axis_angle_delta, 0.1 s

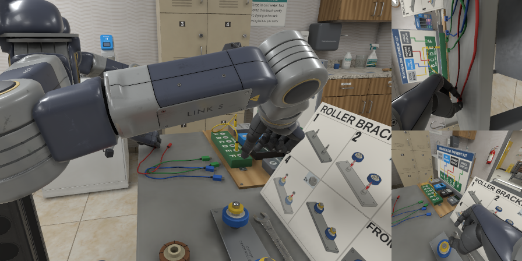R 435 -400 214, -16 44 -88, 94 34 0, 15, tips 15 26 124, 15 68 125, 7 44 74, -10 40 66, -21 39 60. L 367 143 14, 48 59 -65, -79 61 -4, 0, tips 14 -37 124, 16 -59 127, 6 -44 65, -9 -41 57, -21 -40 52. Base. Camera 148 -778 426, 37 86 -35, 92 -39 0

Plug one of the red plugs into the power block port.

right position: 0.0 0.0 0.0; thumb: 0.0 -0.1 0.0; index: 0.0 0.0 0.0; middle: 0.0 0.0 0.0; ring: 0.0 0.0 0.0; little: 0.0 -0.1 0.0
left position: 0.1 0.2 1.7; rotation: -0.81 0.58 0.00 5.1; thumb: 0.1 -1.3 -0.4; index: 0.2 1.7 -0.6; middle: 0.0 -0.1 -0.2; ring: -0.1 -0.1 -0.1; little: 0.0 0.0 0.0
base: 0.0 0.0 0.0
